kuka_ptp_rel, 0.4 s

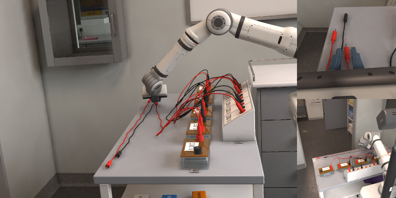R joints 4 63 71 -71 58 -56, 755 -224 31, 14 -81 -57, -99 -17 0, 22. Torso joints 518. Camera 351 1624 516, 22 -94 -25, -97 -21 -9

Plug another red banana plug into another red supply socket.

PTP_REL {A1 0.12, A2 0.86, A3 -0.06, A4 -0.82, A5 -0.55, A6 0.75}
